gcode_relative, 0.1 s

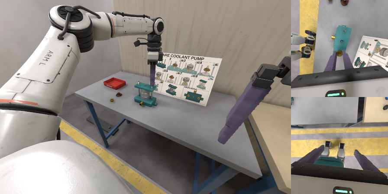R 318 -61 242, 0 0 -100, 0 -100 0, 128. L 559 346 157, 0 0 -100, 85 52 0, 24. Base. Camera 139 56 407, 64 52 -57, 63 -78 0

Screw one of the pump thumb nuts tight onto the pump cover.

T2 G91 G1 X0.4 Y0.3 Z-2.4 A0.0 B0.0 C0.0 S13.9
